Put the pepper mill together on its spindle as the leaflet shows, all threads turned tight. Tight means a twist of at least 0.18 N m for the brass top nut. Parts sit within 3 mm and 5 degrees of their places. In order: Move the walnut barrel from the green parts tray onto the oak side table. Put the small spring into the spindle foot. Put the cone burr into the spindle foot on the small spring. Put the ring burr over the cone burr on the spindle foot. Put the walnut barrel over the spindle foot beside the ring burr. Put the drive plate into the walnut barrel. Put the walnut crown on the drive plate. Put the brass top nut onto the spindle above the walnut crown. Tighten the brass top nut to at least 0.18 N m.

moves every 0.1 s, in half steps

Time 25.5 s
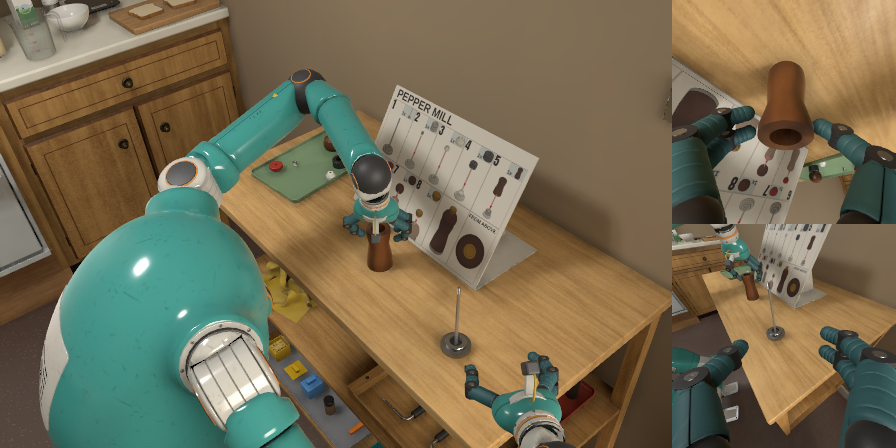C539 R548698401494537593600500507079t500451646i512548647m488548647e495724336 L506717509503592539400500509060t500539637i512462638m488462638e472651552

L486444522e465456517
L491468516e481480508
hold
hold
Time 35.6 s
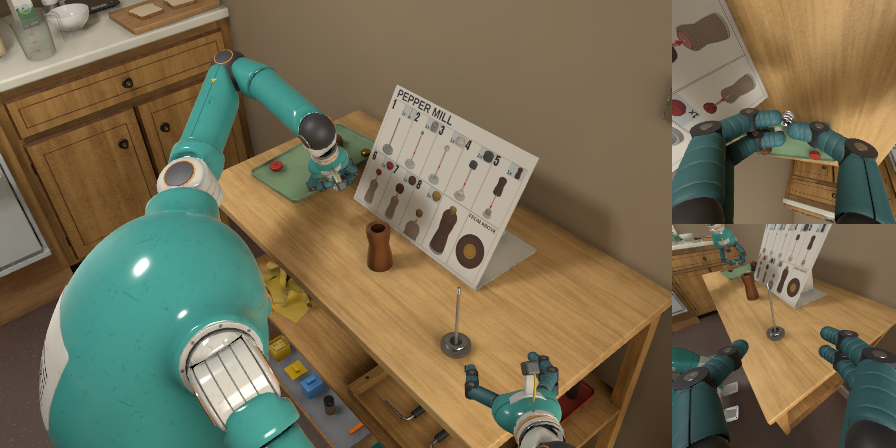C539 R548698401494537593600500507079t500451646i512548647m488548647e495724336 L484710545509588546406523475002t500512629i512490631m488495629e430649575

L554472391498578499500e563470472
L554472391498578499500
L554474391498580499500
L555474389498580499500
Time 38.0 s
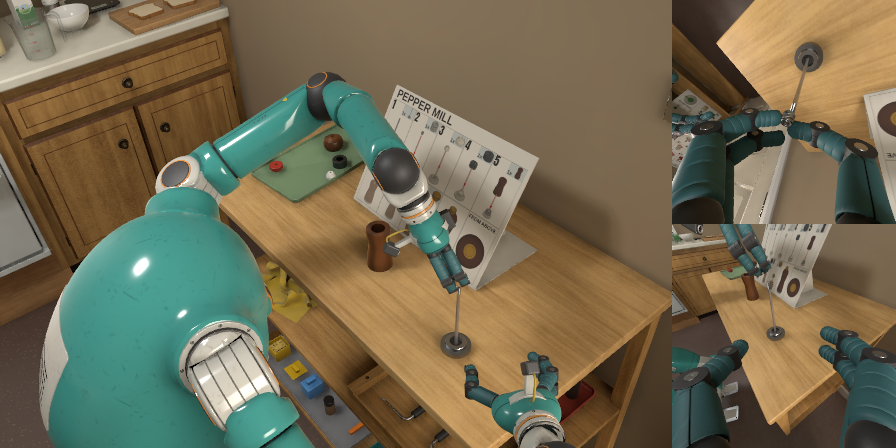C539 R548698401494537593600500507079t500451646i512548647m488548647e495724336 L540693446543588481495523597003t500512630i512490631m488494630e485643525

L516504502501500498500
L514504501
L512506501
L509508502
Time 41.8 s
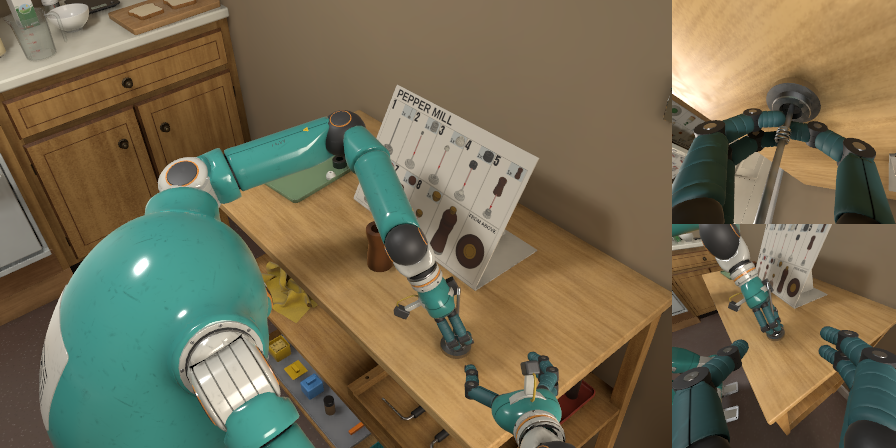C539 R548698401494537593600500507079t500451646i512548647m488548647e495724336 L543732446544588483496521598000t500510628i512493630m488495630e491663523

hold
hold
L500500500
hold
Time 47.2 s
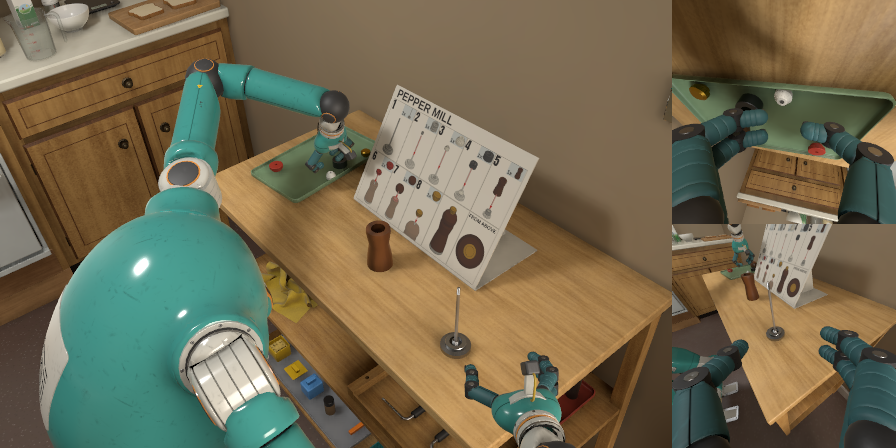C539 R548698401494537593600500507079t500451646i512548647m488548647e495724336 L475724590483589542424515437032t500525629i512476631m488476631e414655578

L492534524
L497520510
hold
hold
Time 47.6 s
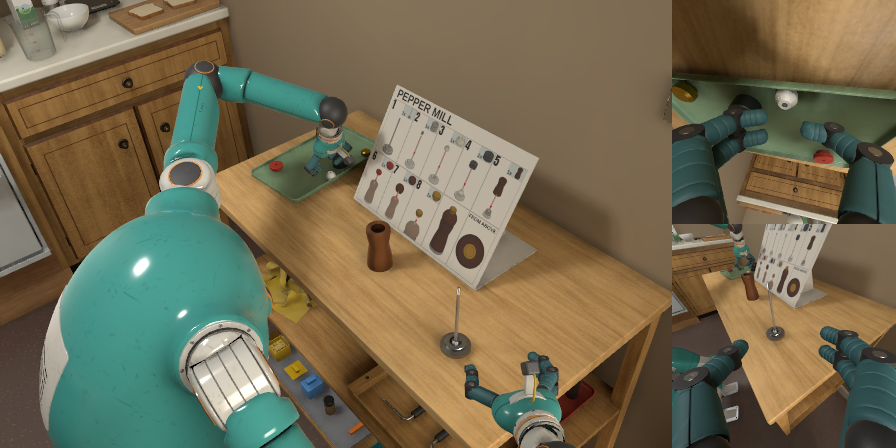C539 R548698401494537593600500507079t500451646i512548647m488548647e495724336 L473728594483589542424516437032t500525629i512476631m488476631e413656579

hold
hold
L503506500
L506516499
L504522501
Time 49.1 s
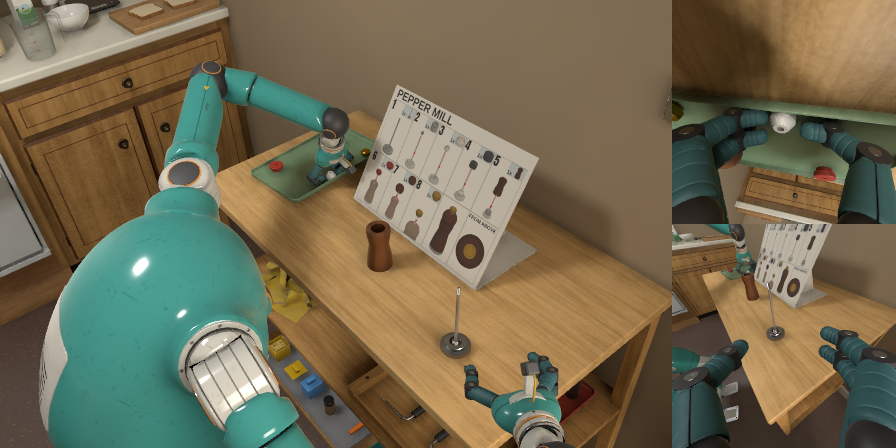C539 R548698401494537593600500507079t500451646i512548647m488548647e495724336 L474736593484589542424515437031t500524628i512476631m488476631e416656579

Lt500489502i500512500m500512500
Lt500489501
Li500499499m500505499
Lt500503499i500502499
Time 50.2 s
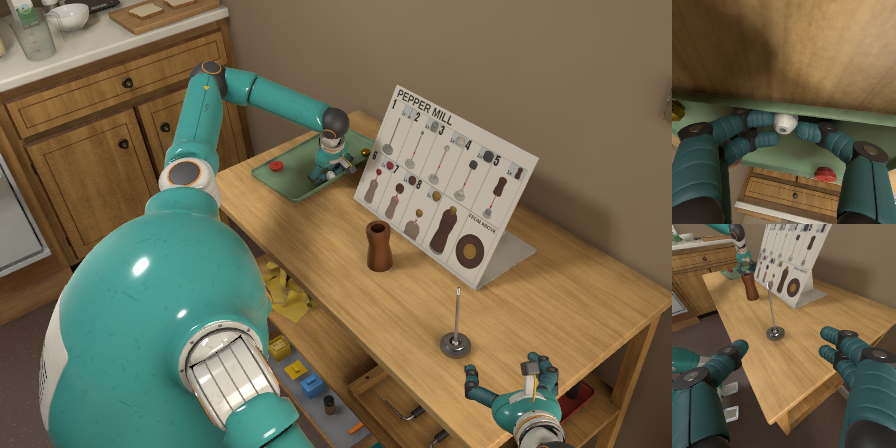C539 R548698401494537593600500507079t500451646i512548647m488548647e495724336 L474736593484589542424516437017t500520629i512483630m488489629e416656579

L498500499
L501488496
L501472488
L504458461t500496499i500505499m500501500
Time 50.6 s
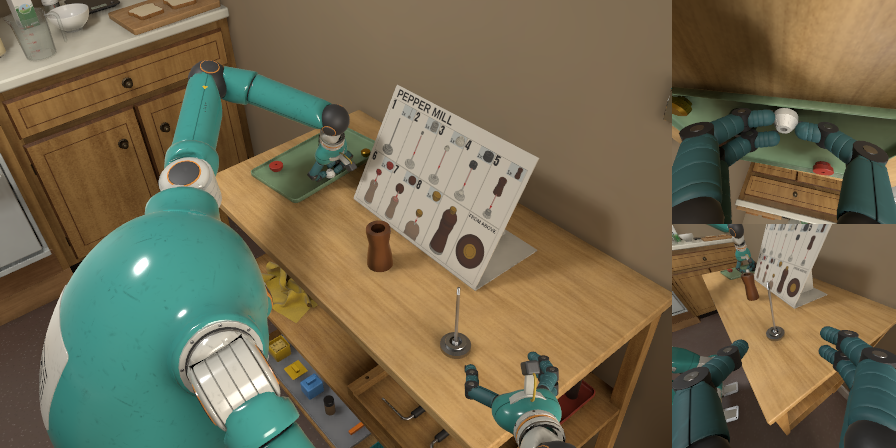C539 R548698401494537593600500507079t500451646i512548647m488548647e495724336 L475732591484589542424516437016t500519629i512483631m488489629e415656579

L507454430
L515454406502508501500
L518456392500520503500i500506497m500501500
L522458387499534502500t500495498i500507497m500502500
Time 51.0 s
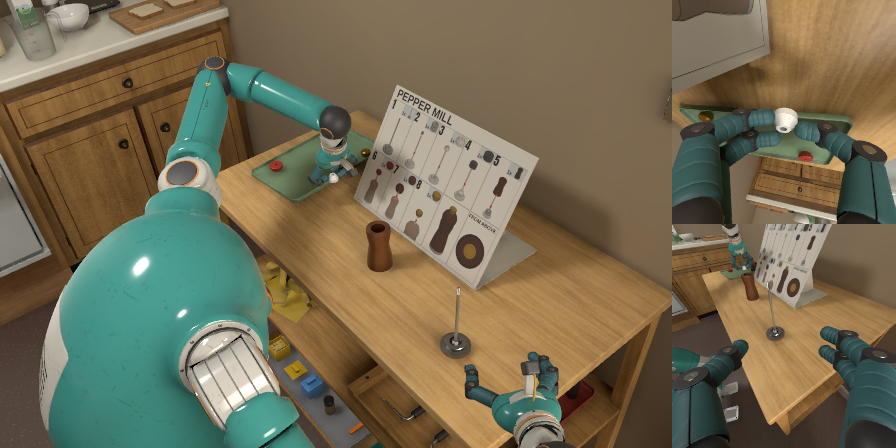C539 R548698401494537593600500507079t500451646i512548647m488548647e495724336 L479722570488589544418516445015t500519629i512483631m488490629e421653578

L525462386499546502500t500494497e550476487
L529464387499554502500i500508496m500502499e556472482
L532466387499560502500t500493496i500509496m500502499e560474480
L535468389499564502500t500492496i500510496m500502499e562478477
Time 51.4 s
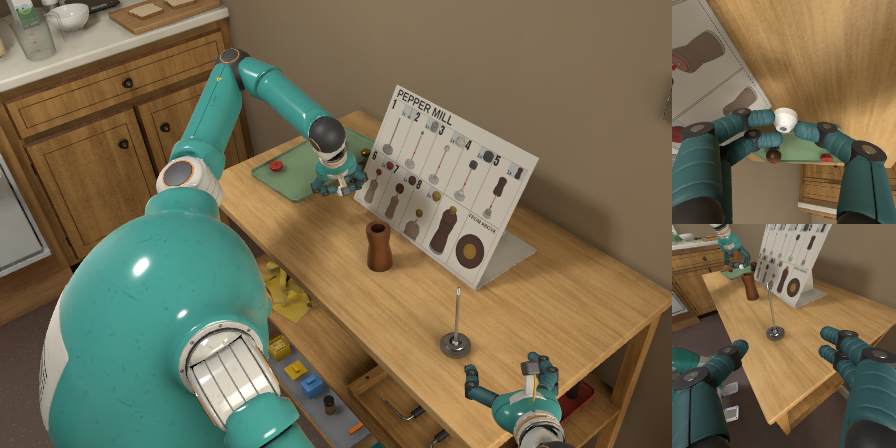C539 R548698401494537593600500507079t500451646i512548647m488548647e495724336 L487714546506589544402515484014t500519630i512483632m488492628e432648574

L538468391498568499500t500491496i500511495m500503499e559474471
L540470390498570499500e558474469
L541470391498572499500i500512495e555476466
L544470391500574500500e553476465
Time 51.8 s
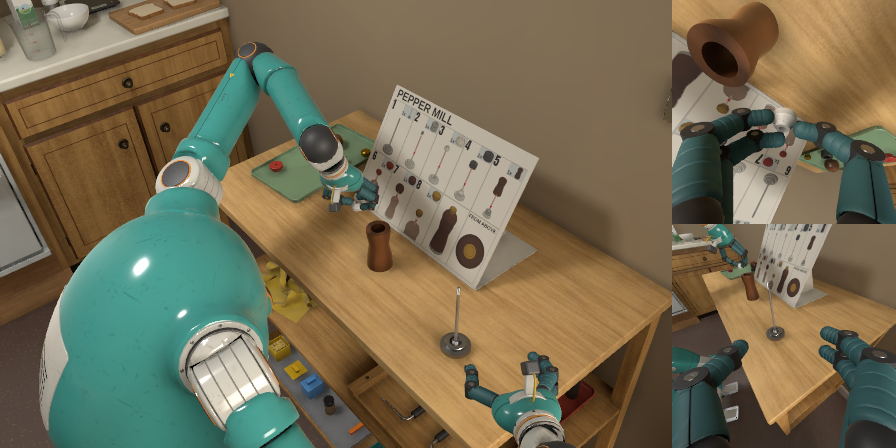C539 R548698401494537593600500507079t500451646i512548647m488548647e495724336 L496708525526589537406515529012t500518630i512483632m488494628e446643568

L546472392500574500500e549480467
L547472393498574499500e545484466
L550472393498574499500e545490466
L550474395498572499500e545494463
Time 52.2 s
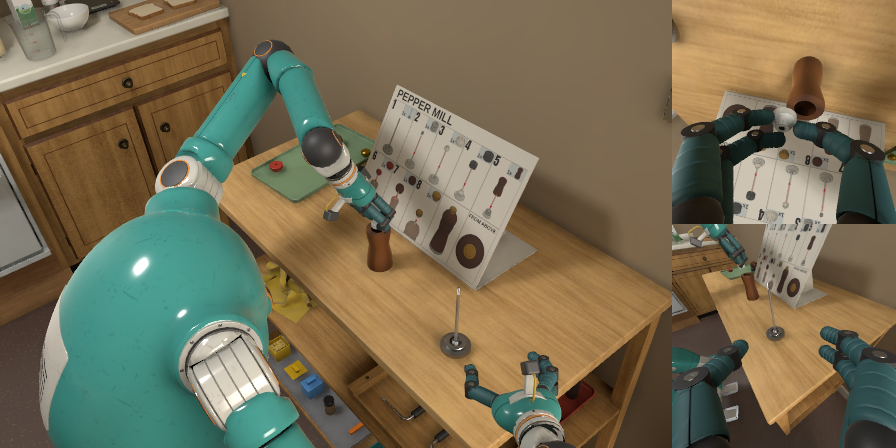C539 R548698401494537593600500507079t500451646i512548647m488548647e495724336 L507702501541589518435515575012t500518630i512483633m488495628e457639559

L553476395498570499500e546498462
L556474397498564499500e548502459
L559476397498560499500e553506452
L562480399498556499500e554510448
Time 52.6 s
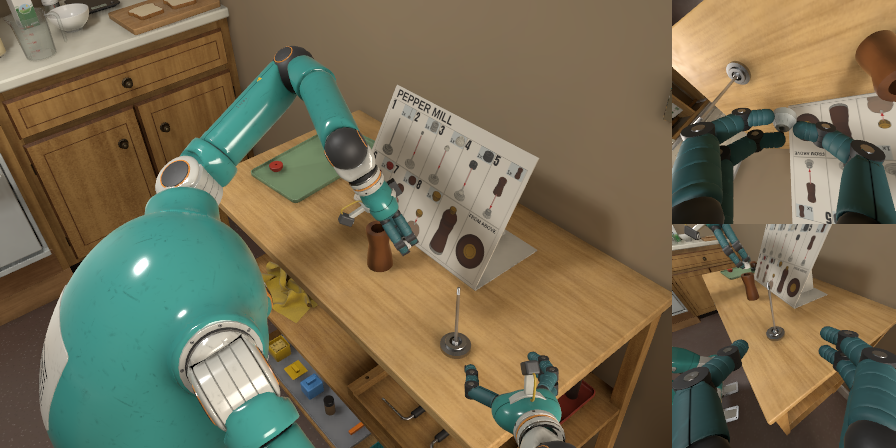C539 R548698401494537593600500507079t500451646i512548647m488548647e495724336 L521696475544590494483515597012t500518630i512483633m488495628e468639549

L565482399498550499500e554510441
L566484405498538499500i500513493
L562488414498522499500
L554494428498510499500
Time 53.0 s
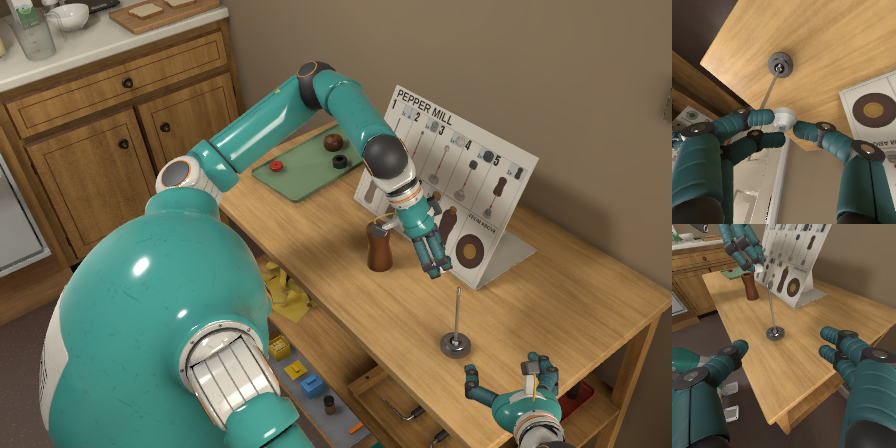C539 R548698401494537593600500507079t500451646i512548647m488548647e495724336 L536693455540590483507516599012t500518630i512483633m488495628e480641534

L543498442
L531502458
L519506472t500494497i500512494
L511506486t500496498i500510495m500498501
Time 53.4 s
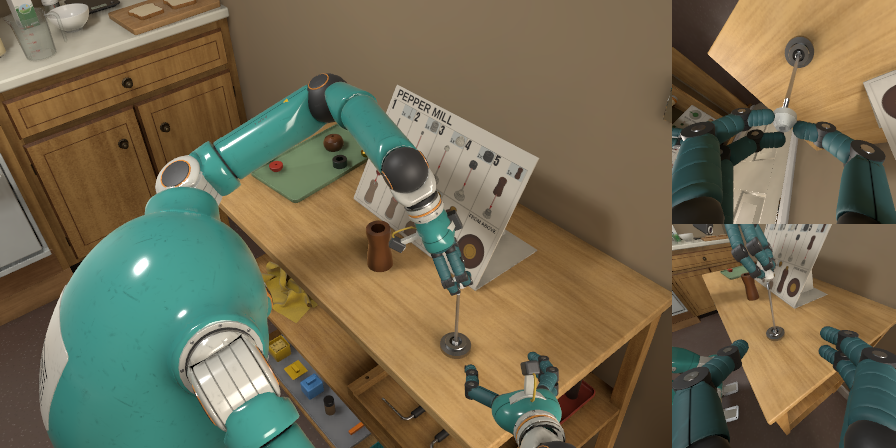C539 R548698401494537593600500507079t500451646i512548647m488548647e495724336 L542694447541590483507516598012t500518630i512483632m488495628e485643524

Lt500497498
Li500509495m500497501
Lt500496498m500498501
hold
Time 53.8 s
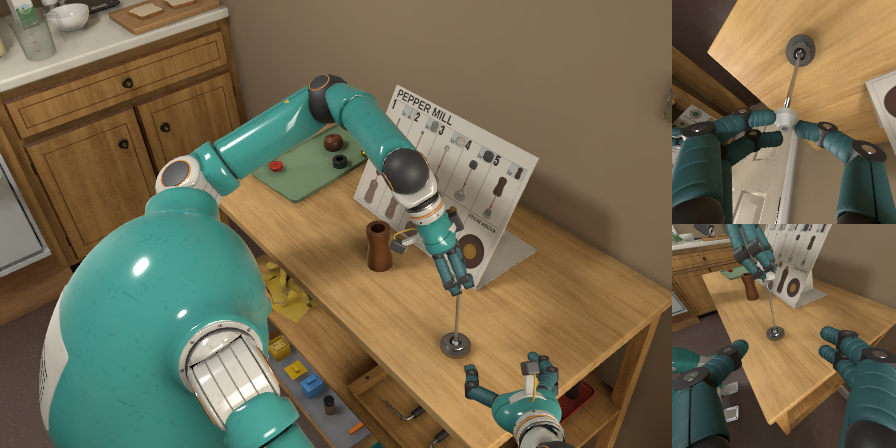C539 R548698401494537593600500507079t500451646i512548647m488548647e495724336 L542694447541590483507516598014t500519631i512484631m488492629e486643523

L496502499503500500500e496488495
L493506500507500500500e498488489
L496506499t500494497i500507497
L500510500
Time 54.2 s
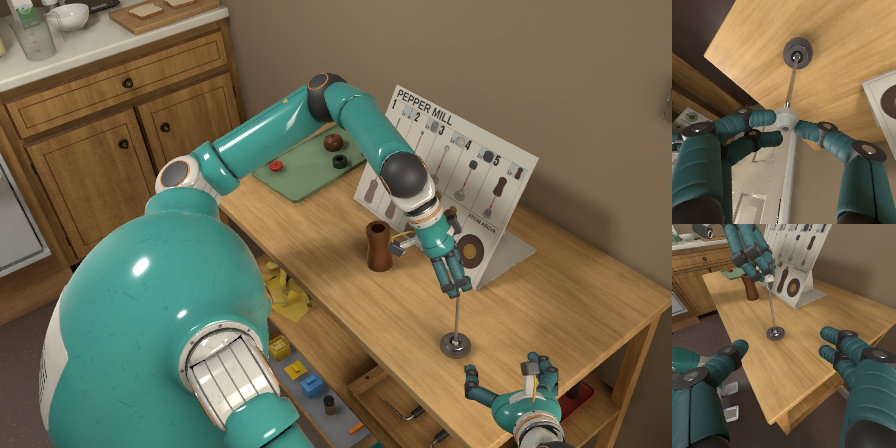C539 R548698401494537593600500507079t500451646i512548647m488548647e495724336 L541695447541590485507513599014t500519631i512484631m488492629e485642522

L500512500
L498510499
L500510500
L500510500
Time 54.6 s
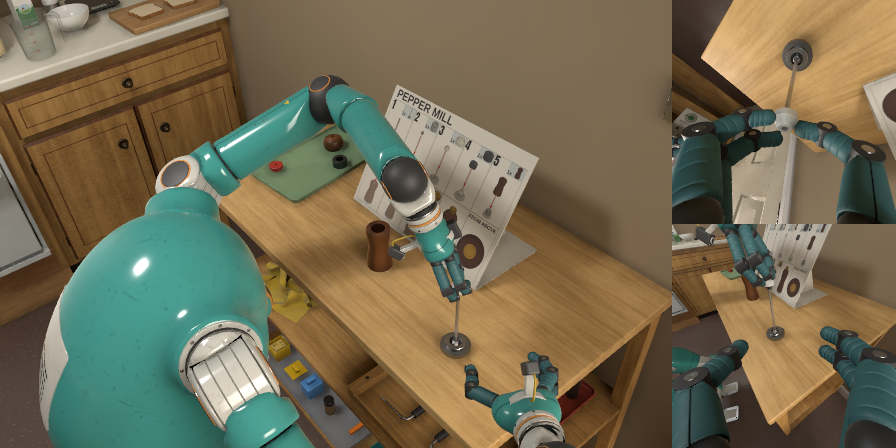C539 R548698401494537593600500507079t500451646i512548647m488548647e495724336 L541698447541590486507513599014t500519631i512484632m488492629e486643522

hold
L500502500
hold
hold
L500510500
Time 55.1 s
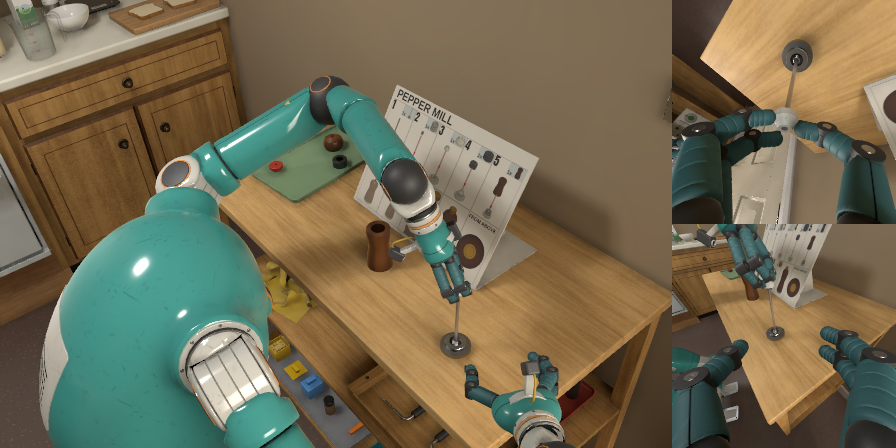C539 R548698401494537593600500507079t500451646i512548647m488548647e495724336 L541698447541590485507513599014t500519631i512484632m488492629e486643522

L500524500
L500538500
L500546500
L500556500
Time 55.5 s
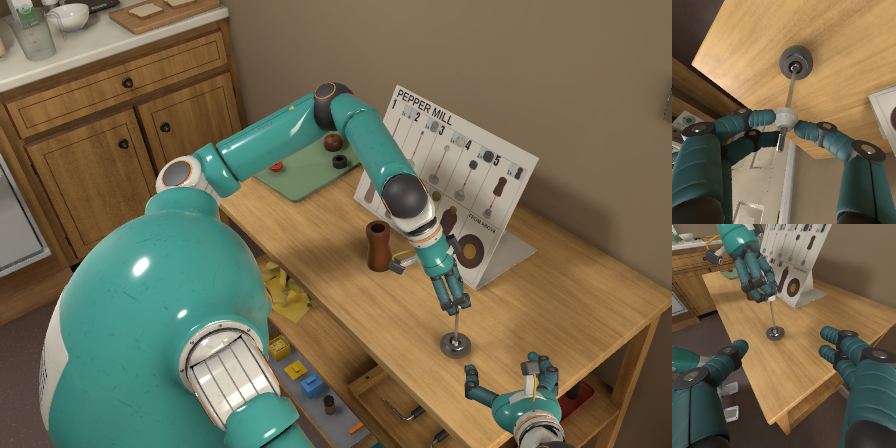C539 R548698401494537593600500507079t500451646i512548647m488548647e495724336 L541705447541590486507512599014t500519631i512484632m488492629e487647522

L500564500e509528502
L500564500e508526499
L500562500e510530497
L500556500e507526500
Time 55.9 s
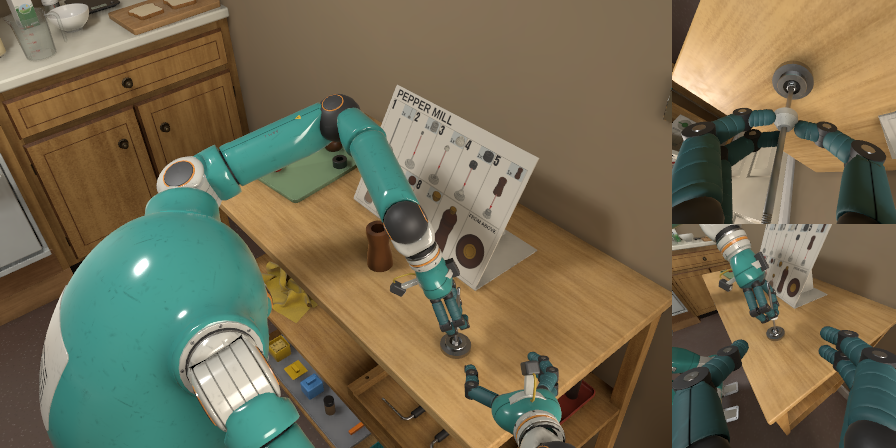C539 R548698401494537593600500507079t500451646i512548647m488548647e495724336 L541721447541590486507512599014t500519631i512484632m488492629e489653522

L500548500
L500540500
L500534500
L500524500
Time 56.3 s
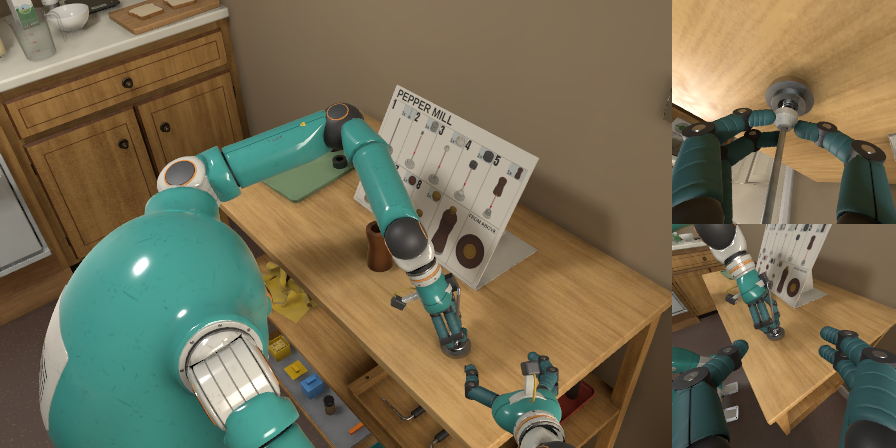C539 R548698401494537593600500507079t500451646i512548647m488548647e495724336 L541729447541590486507512599014t500519631i512484632m488492629e491658522

L500516500
L500508500
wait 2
Lt500497498i500504498
Lt500499500i500501500
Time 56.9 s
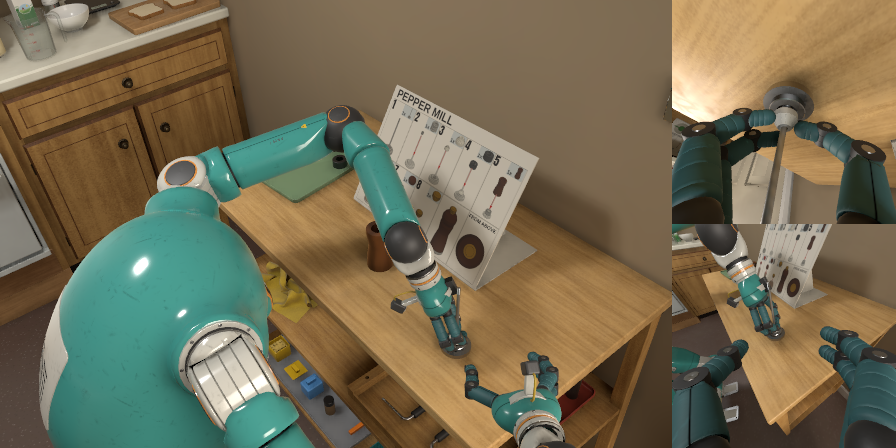C539 R548698401494537593600500507079t500451646i512548647m488548647e495724336 L541730447541590486507512599014t500519631i512484632m488492629e491660522

Lt500502500i500498500m500498500
Lt500503500i500497500m500497500
Lt500505500i500495500m500495500
Lt500510499i500489499m500484501
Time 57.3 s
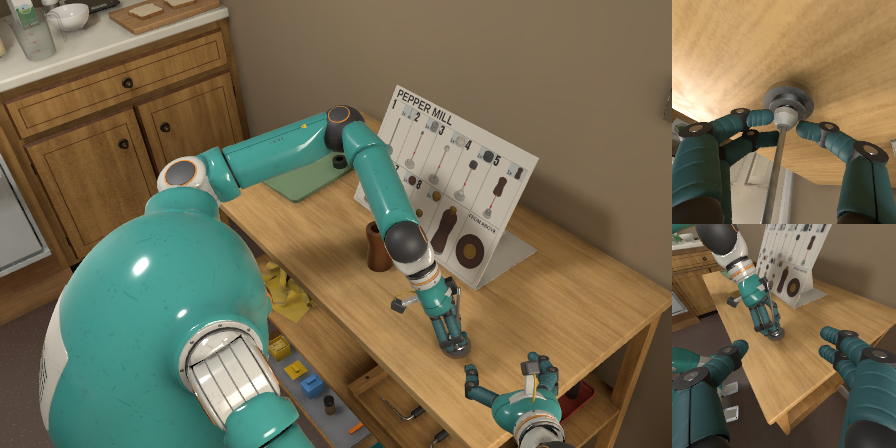C539 R548698401494537593600500507079t500451646i512548647m488548647e495724336 L541730447541590486507512599018t500521631i512482632m488490629e491660522

Lt500513500i500486499m500479501
Lt500509499i500489499
hold
Lm500496500
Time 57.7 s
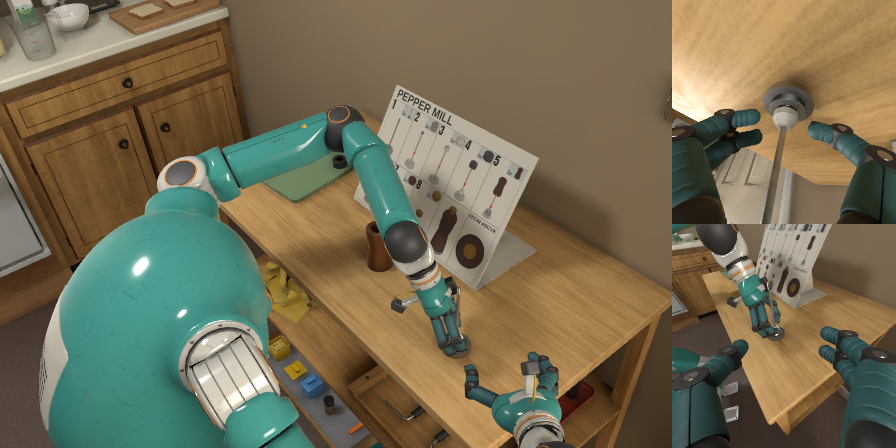C539 R548698401494537593600500507079t500451646i512548647m488548647e495724336 L541730447541590486507512599047t500533630i512469631m488470630e491660522

hold
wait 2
L500498500
L493492500
L479480502
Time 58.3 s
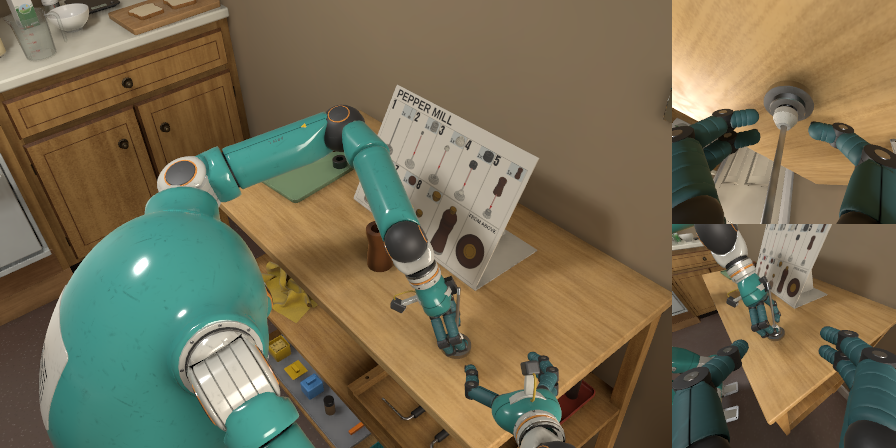C539 R548698401494537593600500507079t500451646i512548647m488548647e495724336 L541730447541590486507512599048t500533630i512468631m488468630e491659522

L461466509
L445450524
L437440548e465452557
L435442574e450450577
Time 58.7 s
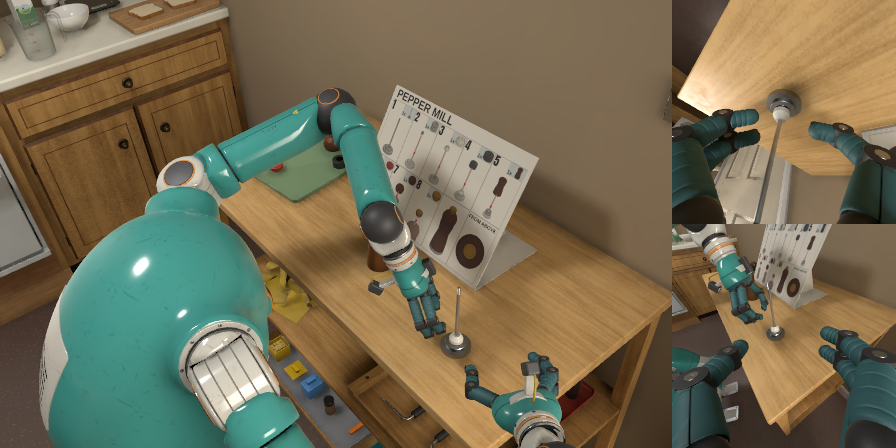C539 R548698401494537593600500507079t500451646i512548647m488548647e495724336 L530720452541590485507513599048t500533630i512468631m488468630e486651530

L439446592502494501500
L442452601502482501500
L446460607502470501500
L448466611503462502500e423468570
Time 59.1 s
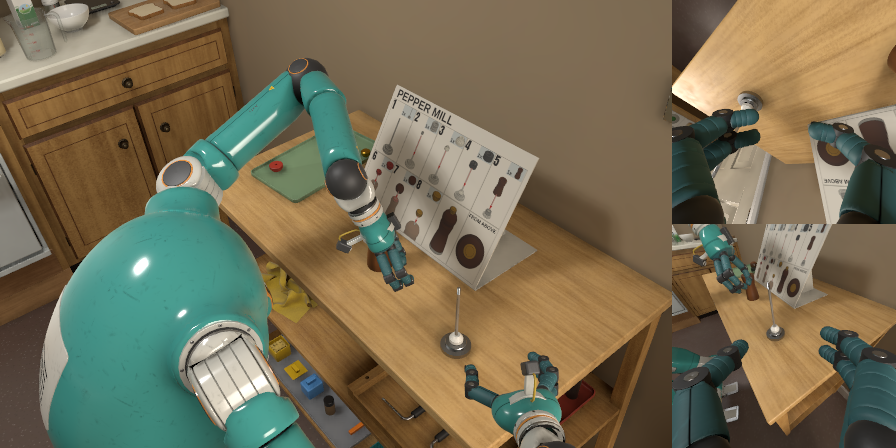C539 R548698401494537593600500507079t500451646i512548647m488548647e495724336 L517709473543590491495513599048t500533630i512468631m488468630e472644548

L451472613503458502500
L452476614503456500500
L456482617503452500500
L459486619502450501500
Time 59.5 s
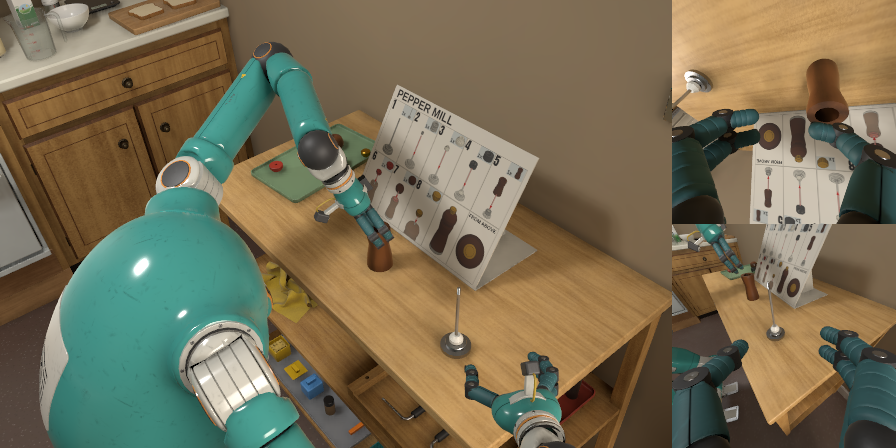C539 R548698401494537593600500507079t500451646i512548647m488548647e495724336 L506704498544590506464512592048t500533630i512468631m488468630e453641562

L462490619500448503500e409502549
L462492621500446503500
L463494620502446501500
L466498619502448501500
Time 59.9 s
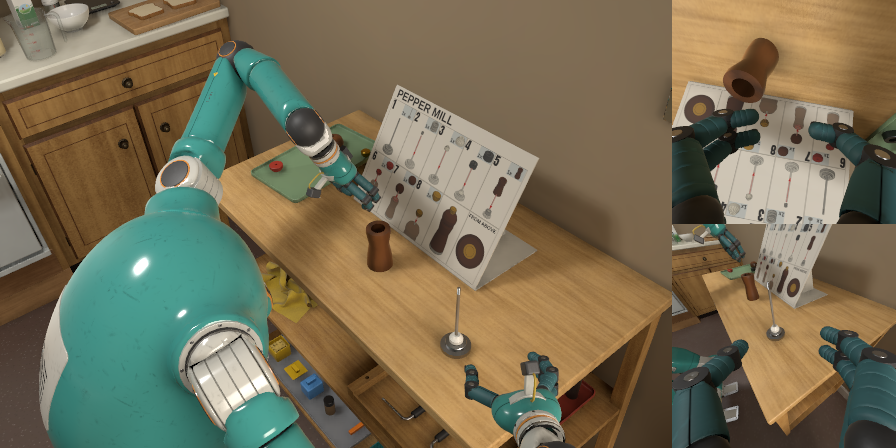C539 R548698401494537593600500507079t500451646i512548647m488548647e495724336 L496702524538590522431512572048t500533630i512468631m488468630e433643572

L469500622502448501500
L469504622502448501500
L472508621502448501500
L475510621502450501500
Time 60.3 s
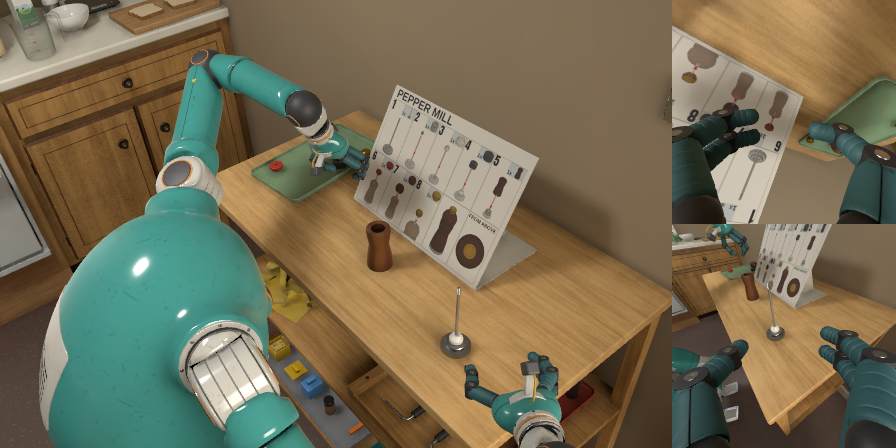C539 R548698401494537593600500507079t500451646i512548647m488548647e495724336 L488702550526590535409511540048t500533630i512468631m488468630e416649577

L476516622500452500500
L479522622501456498500
L485528621503460500500
L489536619502464501500
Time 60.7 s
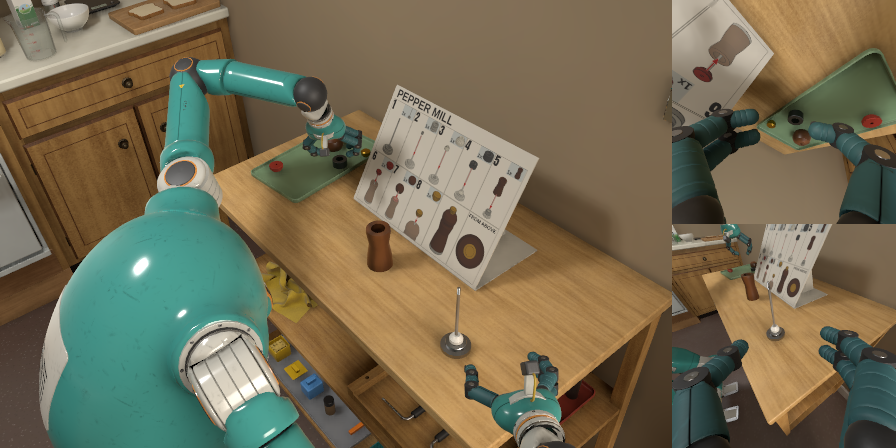C539 R548698401494537593600500507079t500451646i512548647m488548647e495724336 L483707577513590542401511508048t500533630i512468631m488468630e405653577

L492546614500470500500
L497552605501478498500
L502556588501488498500
L503558567
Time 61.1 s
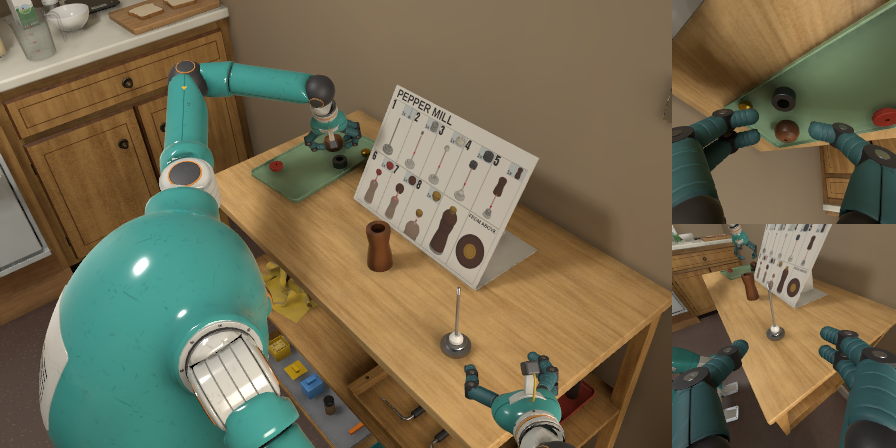C539 R548698401494537593600500507079t500451646i512548647m488548647e495724336 L480718600505590543401510490048t500533630i512468631m488468630e404655578

L505554544
L505544526
L503530512500500500500
hold
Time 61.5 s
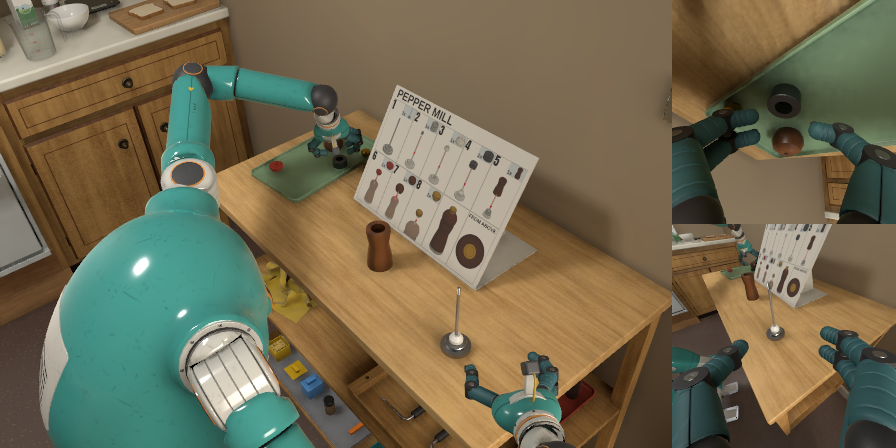C539 R548698401494537593600500507079t500451646i512548647m488548647e495724336 L481727607505590543401510490048t500533630i512468631m488468630e407656578

hold
L500498500
hold
L502504501
L502510504
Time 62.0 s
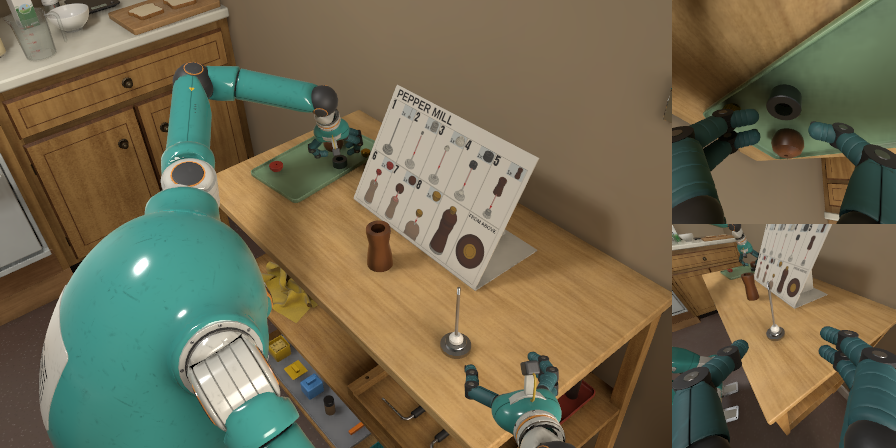C539 R548698401494537593600500507079t500451646i512548647m488548647e495724336 L481728607505590543401510490048t500533630i512468631m488468630e407656578

L504518505
L502524504
L499524502
L500520500
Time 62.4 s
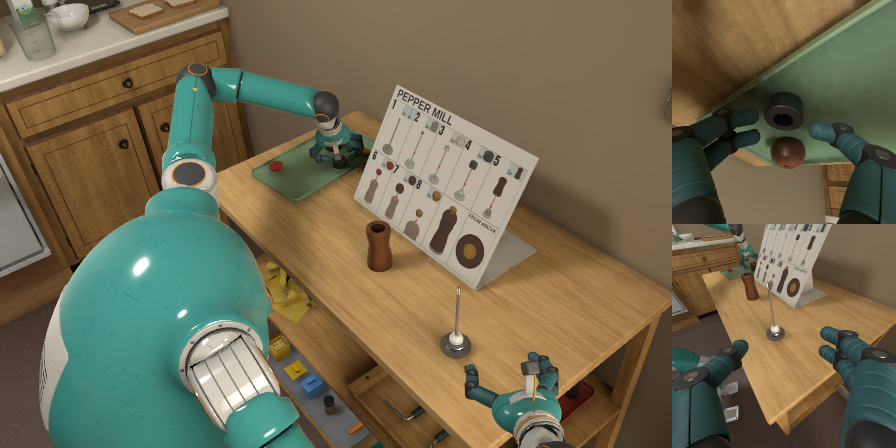C539 R548698401494537593600500507079t500451646i512548647m488548647e495724336 L481733608505590543401510490048t500533630i512468631m488468630e408657579

L501516498
L500512500
L500508500
L500504500
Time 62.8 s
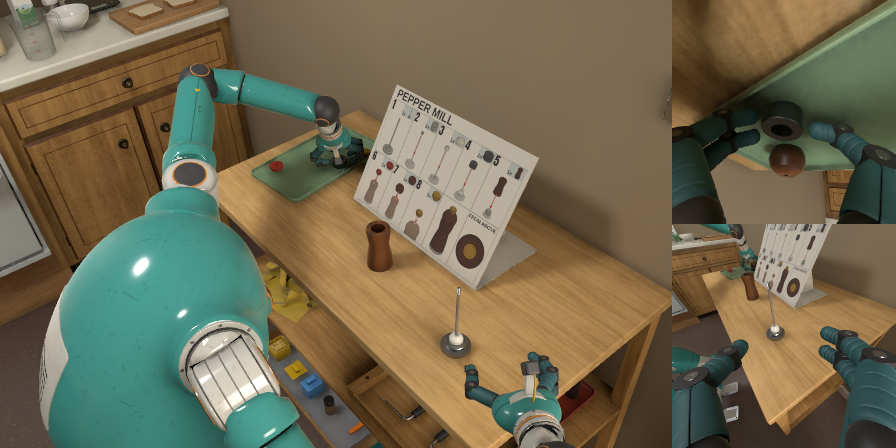C539 R548698401494537593600500507079t500451646i512548647m488548647e495724336 L481735608505590544401510490048t500533630i512468631m488468630e409657579

hold
hold
Lt500492500i500508500m500508501
Lt500500501i500501500m500500501
Lt500498499i500502499m500502500
